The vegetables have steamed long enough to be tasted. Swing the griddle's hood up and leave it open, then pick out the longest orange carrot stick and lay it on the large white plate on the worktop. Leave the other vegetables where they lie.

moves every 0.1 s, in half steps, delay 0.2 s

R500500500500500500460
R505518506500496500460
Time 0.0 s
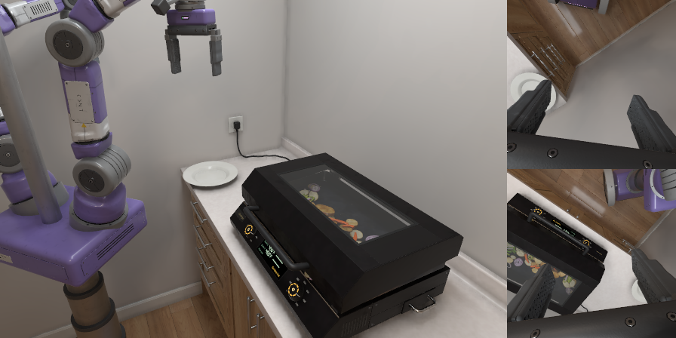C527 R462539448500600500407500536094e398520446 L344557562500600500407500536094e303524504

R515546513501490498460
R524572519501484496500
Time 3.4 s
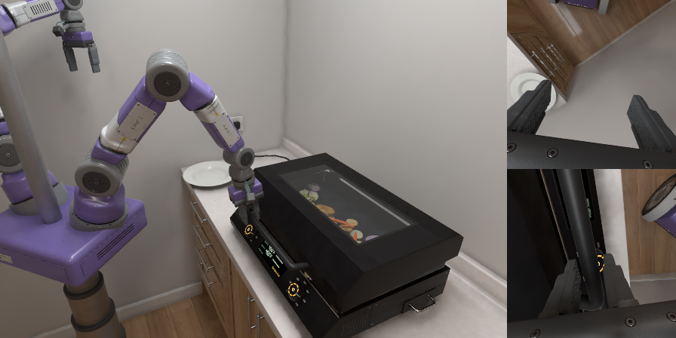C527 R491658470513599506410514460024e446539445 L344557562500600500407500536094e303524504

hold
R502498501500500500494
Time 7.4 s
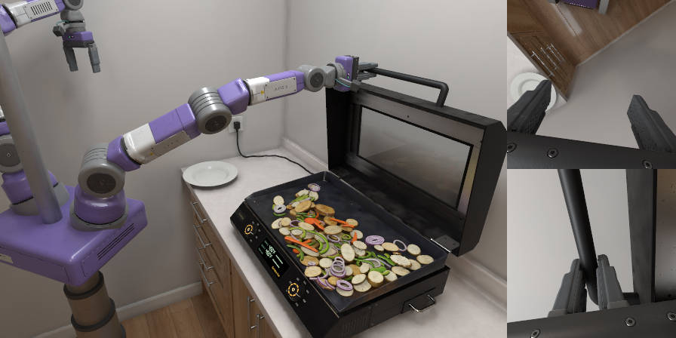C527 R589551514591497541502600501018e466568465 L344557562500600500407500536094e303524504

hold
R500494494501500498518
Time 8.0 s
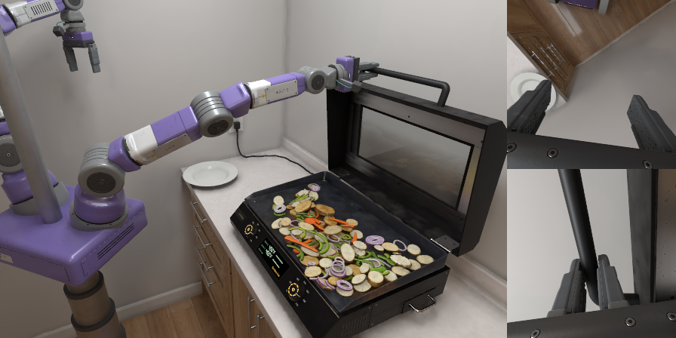C527 R589550513591496540504600501036e467568465 L343557562500600500407500536094e303524504

R484504499496498507500
R462508487486496519500
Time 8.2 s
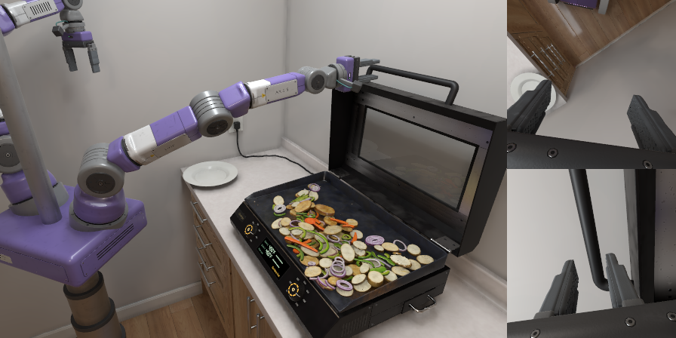C527 R589550513591496540504600501036e467568464 L344557562500600500407500536094e303524504

R446512470482494526500
R439518466480492527500
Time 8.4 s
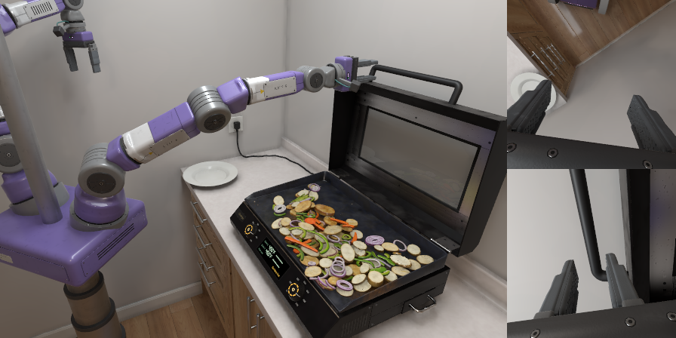C527 R584552511591507542495600495036e463560460 L344557562500600500407500536094e303524504

R441526466477492529500
R445534467477492529500
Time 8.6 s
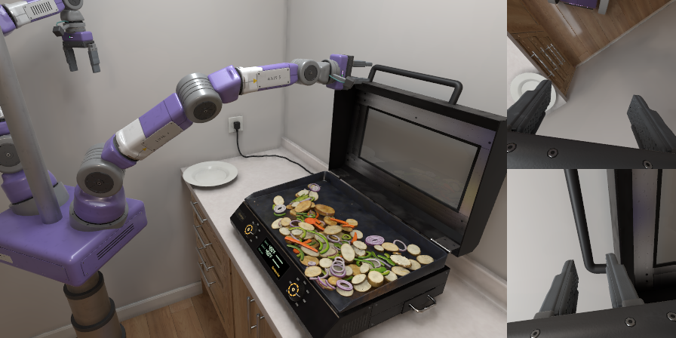C527 R577554507588519544485598487036e459552453 L343557562500600500407500536094e303524504

R447542462479492529500
R448548456479492529500
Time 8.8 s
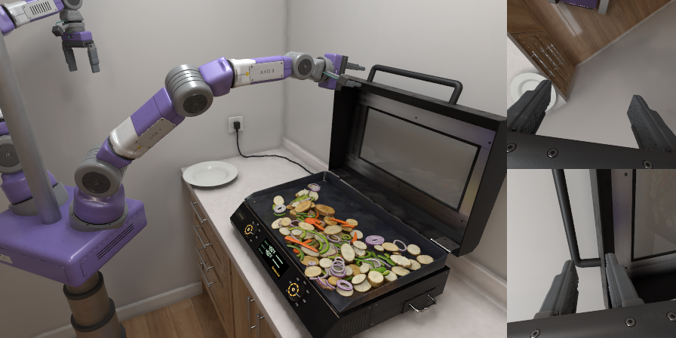C527 R571558503584533544475594479036e455547448 L344557562500600500407500536094e303524504

R452556449479492529500
R458568444479492529500
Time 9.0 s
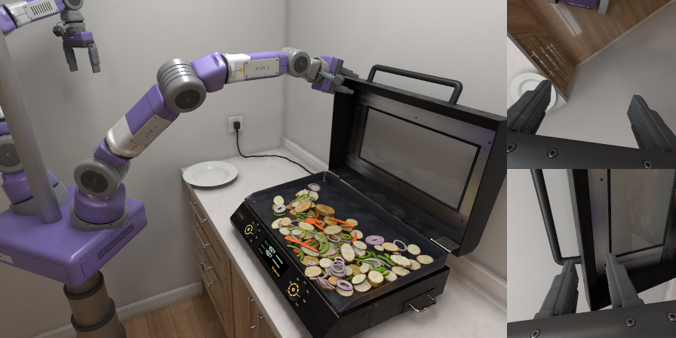C527 R567562500580542543467590473036e451544444 L344557562500600500407500536094e303524504

R463578441479492529500
R464582438477492529500
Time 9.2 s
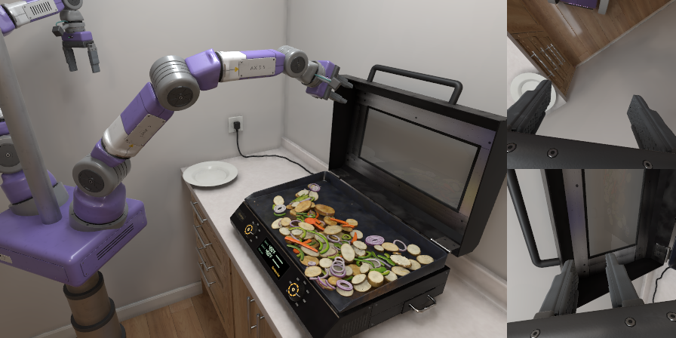C527 R561569493573554542459584465036e449543441 L343557562500600500407500536094e303524504

R465584434477492529500
R463584433479492529500
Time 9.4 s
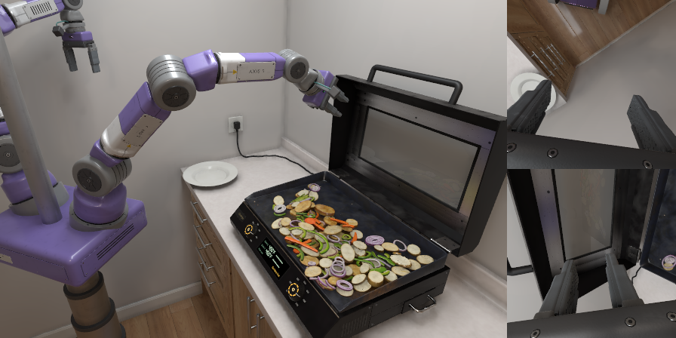C527 R557578487566565539451576457036e448542438 L344557562500600500407500536094e303524504

R463584433479494529500e509512477
R464582436479494529500
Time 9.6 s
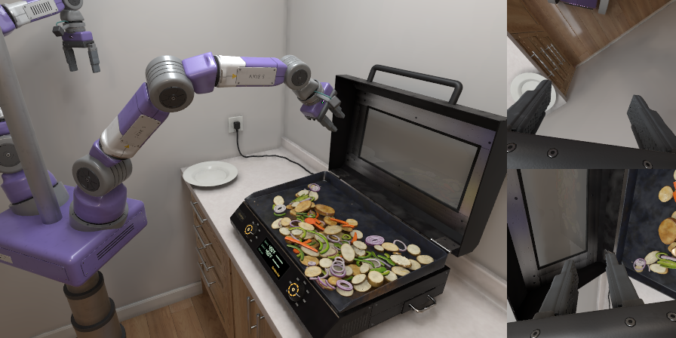C527 R552590477554577534443563448036e448543436 L343557562500600500407500536094e303524504

R463582433479492529500
R463582433479492529500
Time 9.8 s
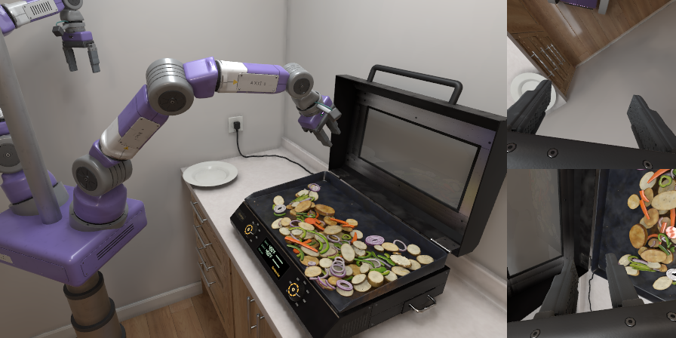C527 R549597472547583530439555443036e449544434 L344557562500600500407500536094e303524504

R463580433477494529500
R461580433478494527500
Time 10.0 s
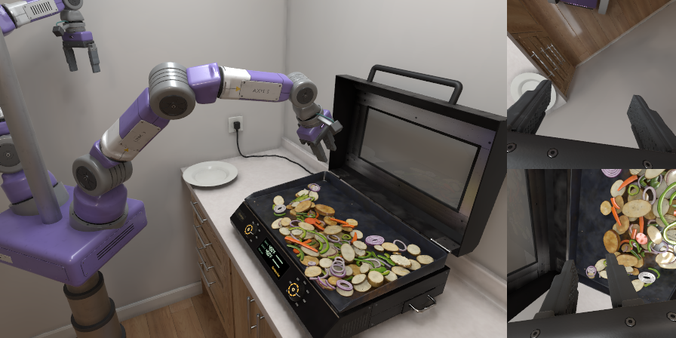C527 R545606465536590525436544437036e451546432 L344557562500600500407500536094e303524504

R462578435480492527500
R464574436480492527500
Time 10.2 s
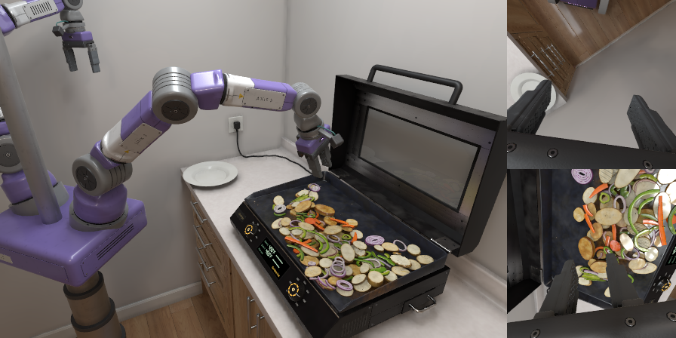C527 R540615457526595518433531432036e452548431 L344557562500600500407500536094e303524504

R469566441481494524500
R471558450484496520500
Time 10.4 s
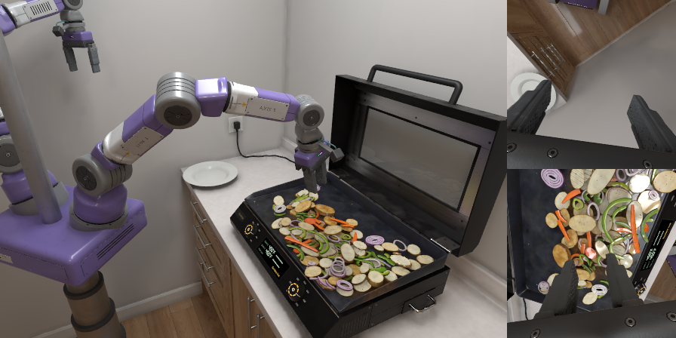C527 R536623450515598511433519428036e455552430 L343557562500600500407500536094e303524504

R476546460487496517500
R482536470490496514500
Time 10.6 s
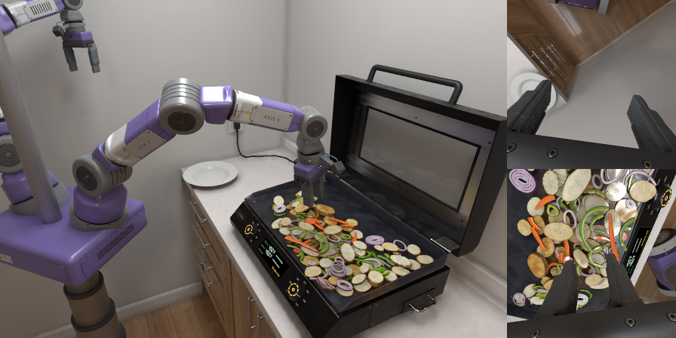C527 R533630444507600505433509426036e457554429 L344557562500600500407500536094e303524504

R489522480493498509500
hold
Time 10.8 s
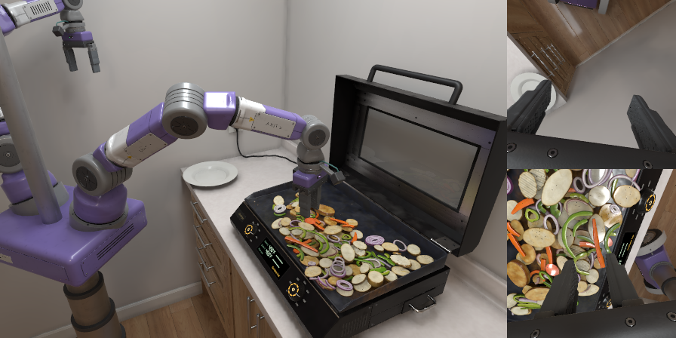C527 R531634441502600501434502425036e458556429 L343557562500600500407500536094e303524504

hold
R500500500500500500500
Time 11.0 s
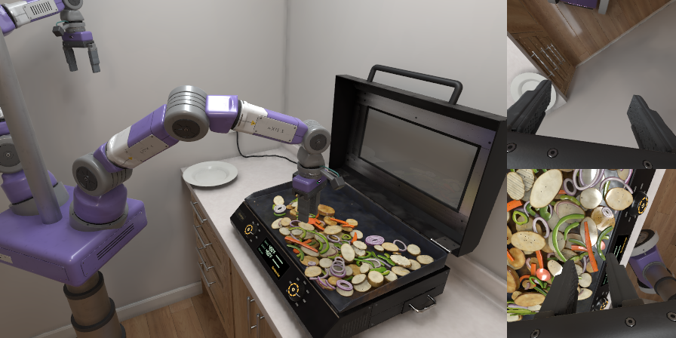C527 R530635440500600500434500425036e458557429 L344557562500600500407500536094e303524504

R500500500
R499508502500500500494
R497532510
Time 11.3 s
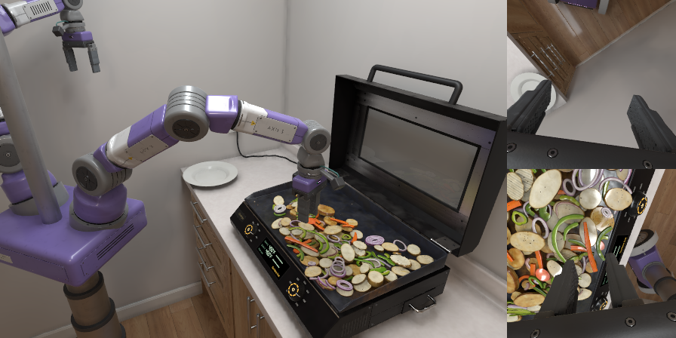C527 R530635440500600500434500425036e458557429 L344557562500600500407500536094e303524504

R496560515500502500500
R495578517
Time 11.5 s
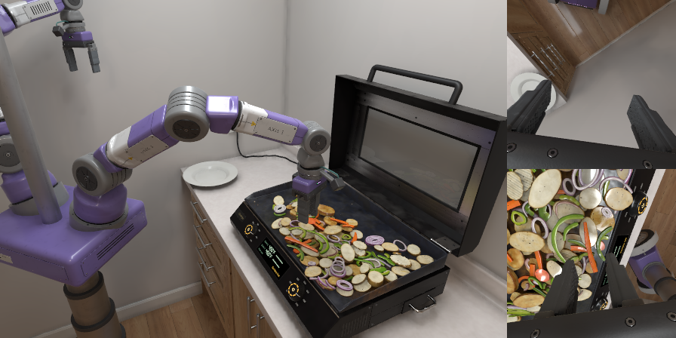C527 R530638440500600500434500425036e459558429 L343557562500600500407500536094e303524504

R497584516500502500500
R499574510500502500494e518536495
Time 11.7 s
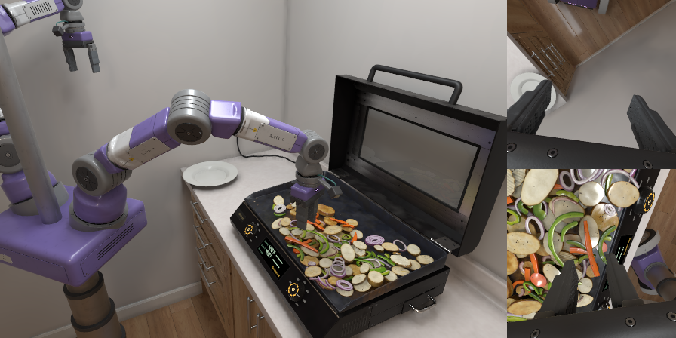C527 R529647442500600500433500426030e461561429 L343557562500600500407500536094e303524504

R499560504
R498544501500500500497
